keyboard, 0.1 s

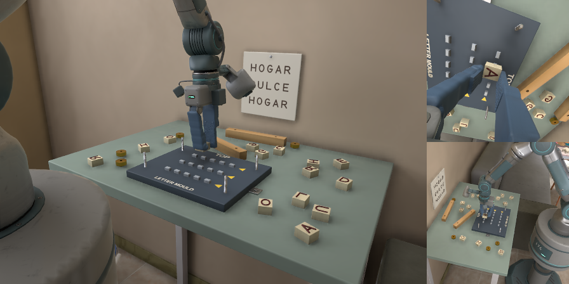R -6 252 728, 7 100 -5, 55 0 84, 28. Base. Camera 311, 1 32 95, 100 -2 0

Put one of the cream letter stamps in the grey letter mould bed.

> d2 f5 x12
